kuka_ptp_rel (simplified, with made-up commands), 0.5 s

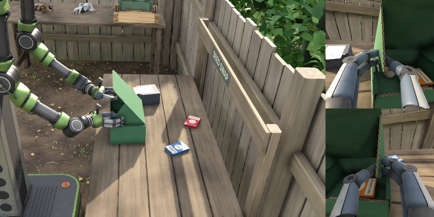R joints -1 -12 64 116 -55 -41, 500 -116 137, 99 15 -9, 15 -99 0, 0, tips 0 -7 142, 12 10 144, -12 8 144. L joints -5 -13 65 121 -51 -44, 494 106 138, 99 -12 -9, -12 -99 0, 0, tips 0 7 142, 12 -9 144, -12 -8 145. Torso joints 809. Base. Camera 516 -1494 1048, 11 85 -52, 99 -9 6

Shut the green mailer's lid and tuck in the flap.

R: PTP_REL {A1 2.04, A2 -0.28, A3 0.21, A4 -1.64, A5 -1.51, A6 0.72}
R: GRIP(5.6)
R: SET_thumb({thumb_x 0.0, thumb_y -14.0, thumb_z 5.5})
R: SET_index({index_x 0.0, index_y 10.7, index_z 2.5})
R: SET_middle({middle_x 0.0, middle_y 12.4, middle_z 4.4})
L: GRIP(0.4)
